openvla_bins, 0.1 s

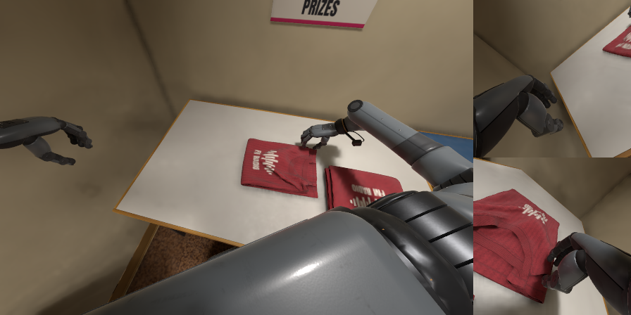R 345 -55 741, -9 54 83, -95 -31 10, 30, tips 17 24 124, 26 70 125, 6 70 124, -15 70 121. L -414 -16 407, 0 50 87, -24 84 -48, 35, tips 17 -21 124, 26 -72 125, 6 -72 125, -15 -73 121. Base. Head -20 55. Camera 634, 0 -57 -82

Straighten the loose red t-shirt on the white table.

130 129 128 130 124 130 80 128 128 128 128 128 128 128 128 128 128 128 128 128 128 128 128 128 128 93 128 128 128 128 128 128 128 128 128 128 128 128 128 128 128 128 128
